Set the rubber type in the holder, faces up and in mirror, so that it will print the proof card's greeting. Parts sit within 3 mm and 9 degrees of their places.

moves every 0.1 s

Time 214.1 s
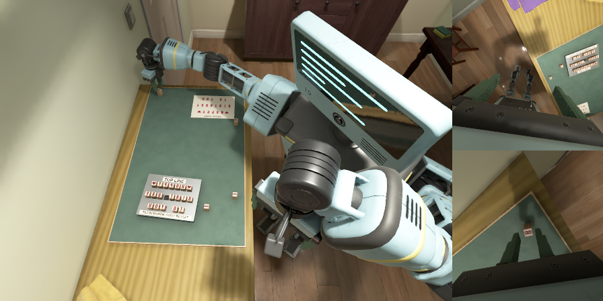C558 R418726489500600500544500590031e490674466 L528630290500600500427500568110e593611268

R500512500
R501510500
R501507500
hold
hold
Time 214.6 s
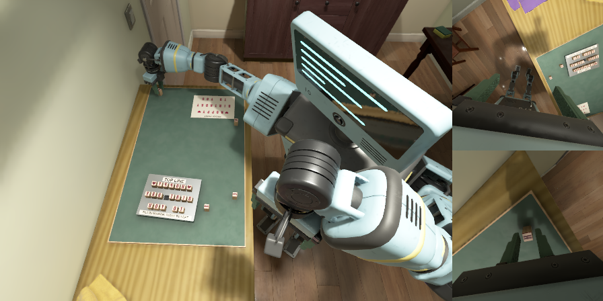C558 R418730489500600500544500590031e491676466 L528630290500600500427500568110e593611268

R500500500500500500469
hold
hold
hold
hold
hold
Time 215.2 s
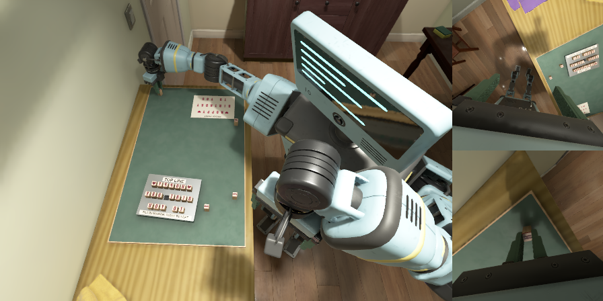C558 R418730489500600500544500590017e491676466 L528630290500600500427500568110e593611268

R500494498
R501487494
R503480483500499500500
R507474470500498500500
R510472454500497500500
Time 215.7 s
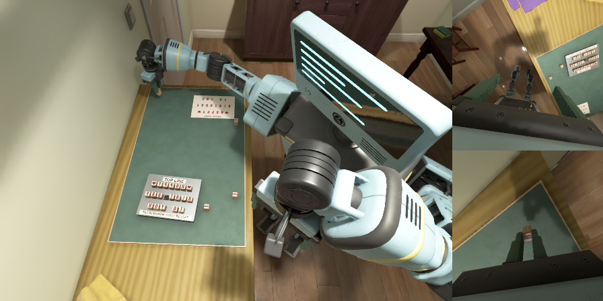C558 R419720479500600500542500591017e494677468 L528630290500600500427500568110e593611268

R512475442500496500500
R513483436500496499500
R513491434499496499500
R513497433499495499500
R513499432499495499500
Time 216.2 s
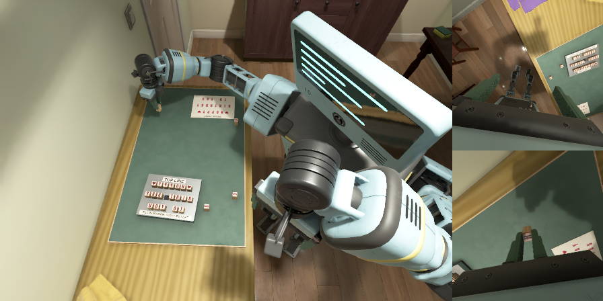C558 R425714448500600501535499594017e496679469 L528630290500600500427500568110e593611268

R513500432499496499500
R513500432499496500500
R513500433499495500500
R513500433499495499500
R513500432499496499500
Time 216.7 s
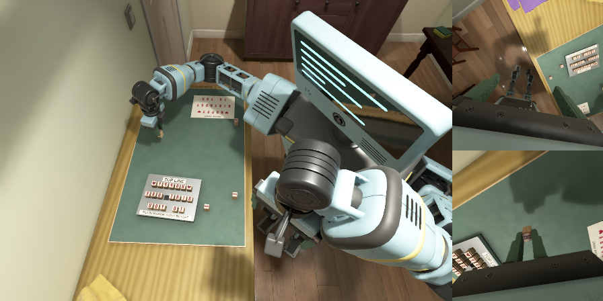C558 R433714407500600501526499596017e487673463 L528630290500600500427500568110e593611268

R513500432499496500500
R513500432499495500500
R513501433500495499500
R513501433500496499500e472469456
R513502433499496500500e475476450
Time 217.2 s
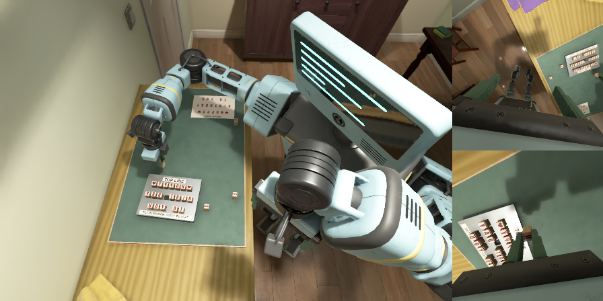C558 R439714371500600501518499598017e471656444 L528630289500600500427500568110e593611268

R512505435499496500500
R511506441499496500500
R509508454
R506508468499498500500
R502506483
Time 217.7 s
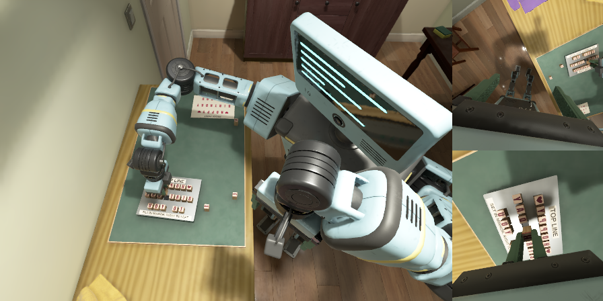C558 R444718347500600500513500599017e463647420 L528630289500600500427500568110e593611268

R500502493
R500501498
hold
hold
hold
R500503501
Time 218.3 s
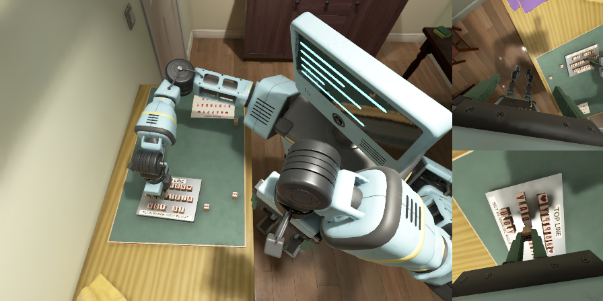C558 R444718345500600500512500599017e463647418 L528630290500600500427500568110e593611268

R500507501
R500512501
R500516500
R500517500
R500515499
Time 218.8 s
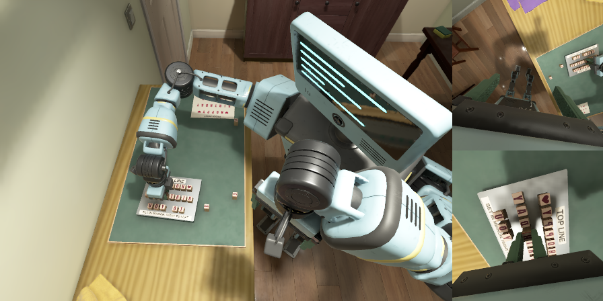C558 R444726345500600500512500599017e463649417 L528630290500600500427500568110e593611268

R500512500
R500509500
hold
R500502500
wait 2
R500502500500500500514
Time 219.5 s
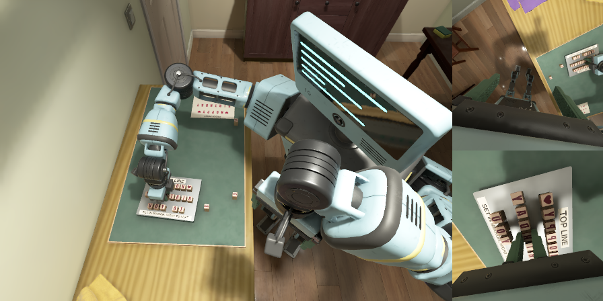C558 R444729345500600500512500599017e462650417 L529630290500600500427500568110e593611268

hold
hold
hold
hold
hold
R500491500e500501503
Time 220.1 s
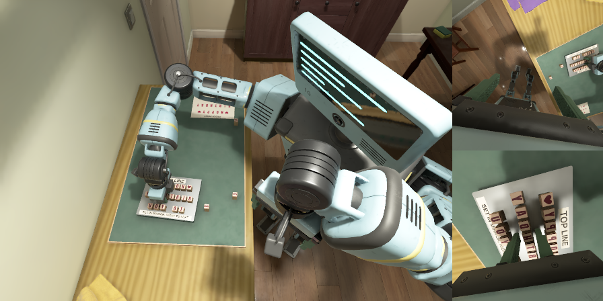C558 R444729345500600500512500599031e462650416 L528630290500600500427500568110e593611268

R502480502
R508467506
R516458510
R525455514
R530459518
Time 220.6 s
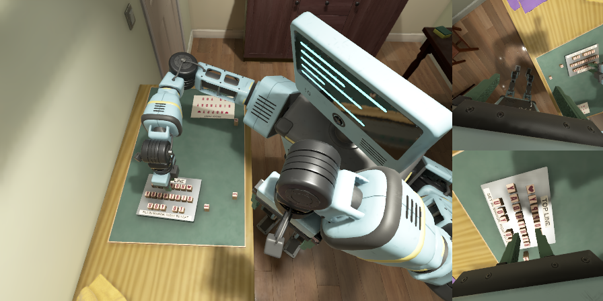C558 R452708350499600499512501599031e465646425 L528630290500600500427500568110e593611268

R528471517e506501519
R522483513
R513493508
R506498503
R502500501
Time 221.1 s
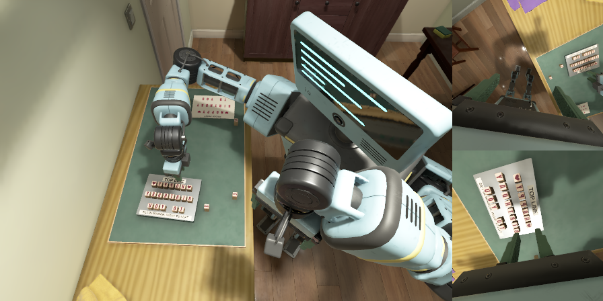C558 R461702355500600499512501599031e467646432 L528630290500600500427500568110e593611268

hold
hold
hold
hold
hold
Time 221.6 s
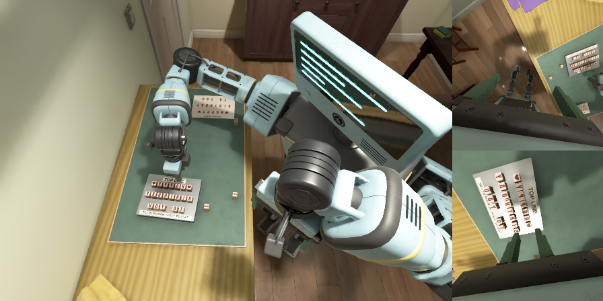C558 R461702355500600500512500599031e467646432 L528630290500600500427500568110e593611268

hold
hold
hold
hold
hold
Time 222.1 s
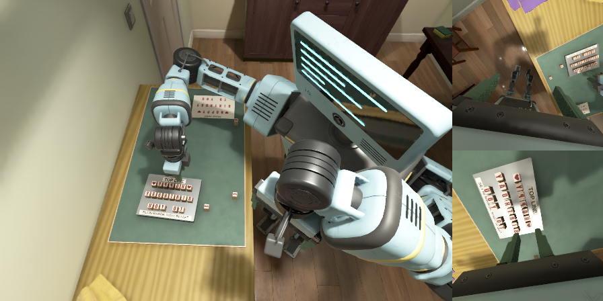C558 R461702355500600500512500599031e467646432 L528630290500600500427500568110e593611268

done
